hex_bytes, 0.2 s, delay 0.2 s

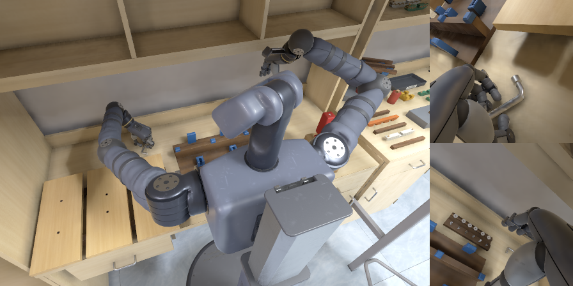R 214 517 826, 0 100 0, -33 0 94, 96, tips 15 -12 123, 21 106 124, 4 106 125, -13 107 122, -28 104 102. L -331 862 792, 0 100 0, -97 0 24, 11, tips 17 -28 106, 17 -66 108, 6 -43 75, -10 -40 66, -21 -39 60. Base. Camera 1624, 0 72 69, 100 -1 0

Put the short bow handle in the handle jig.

800800800800800800000800800800800800800800800800800800800800800800800800800800800800E4B8007E57FF80A81C804800800800800800800800800800800800800
